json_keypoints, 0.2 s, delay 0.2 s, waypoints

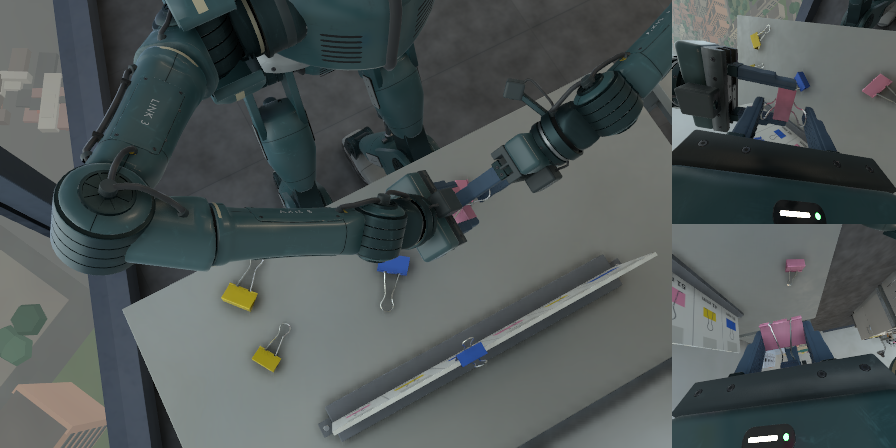R 377 -2 185, -1 71 -71, -100 0 2, 50. L 376 20 204, 0 -71 -70, 1 70 -71, 54. Base. Camera 495 -271 1003, -21 12 -97, 47 88 1
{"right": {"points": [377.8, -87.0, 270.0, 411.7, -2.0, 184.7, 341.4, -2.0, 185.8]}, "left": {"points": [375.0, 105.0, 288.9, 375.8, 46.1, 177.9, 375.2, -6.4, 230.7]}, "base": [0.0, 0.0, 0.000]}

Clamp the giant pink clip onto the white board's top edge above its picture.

{"right": {"points": [376.9, -85.8, 270.9, 420.6, -1.0, 185.5, 331.4, -1.7, 185.8]}, "left": {"points": [375.6, 105.4, 288.3, 375.6, 42.7, 181.4, 375.6, -1.3, 225.3]}, "base": [-0.2, -0.2, 0.000]}
